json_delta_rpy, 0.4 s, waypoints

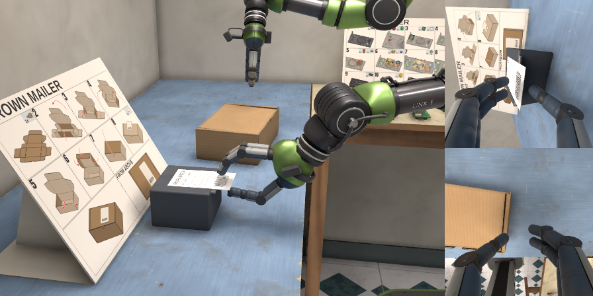R 613 -234 949, 4 -4 -100, -2 -100 4, 31, tips 0 -25 146, 12 24 147, -12 24 147. L 654 301 879, 93 -12 -34, -33 4 -94, 31, tips 0 25 146, 12 -24 146, -12 -24 146. Base. Camera 627 1125 1252, 5 -93 -35, -100 -5 -1

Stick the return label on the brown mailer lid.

{"right": {"position": {"x": 0.1, "y": -0.1, "z": -0.1}, "thumb": {"thumb_x": 0.0, "thumb_y": -0.3, "thumb_z": 0.1}, "index": {"index_x": 0.0, "index_y": -0.3, "index_z": -0.1}, "middle": {"middle_x": 0.0, "middle_y": 0.5, "middle_z": -0.1}}, "left": {"position": {"x": 0.0, "y": 0.0, "z": -0.2}, "grip": 0.12, "thumb": {"thumb_x": 0.0, "thumb_y": -8.7, "thumb_z": 0.0}, "index": {"index_x": 0.0, "index_y": 8.4, "index_z": 0.0}, "middle": {"middle_x": 0.0, "middle_y": 8.5, "middle_z": 0.0}}, "base": {"forward": -0.1, "left": 0.1, "turn_left": 0.0}}
